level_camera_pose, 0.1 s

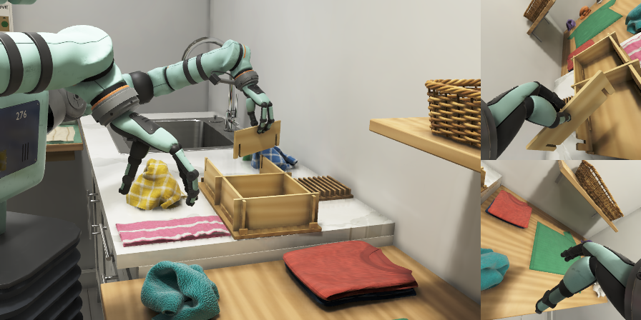R -106 240 682, 0 100 0, 97 0 -23, 81, tips 13 -10 103, 18 89 104, 3 90 105. L 56 281 1306, 2 100 -1, -76 2 65, 0, tips 13 -33 104, 17 -46 105, 2 -46 105. Base. Camera 443, 1 27 96, 100 -3 0
R473560420500600500597500477081t500500500i500500500m500500500 L514570577502600499424502565000t500500500i500500500m500500500 B500500500

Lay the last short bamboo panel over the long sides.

L511570577502600498432502573000t505468482i499521488m502511494
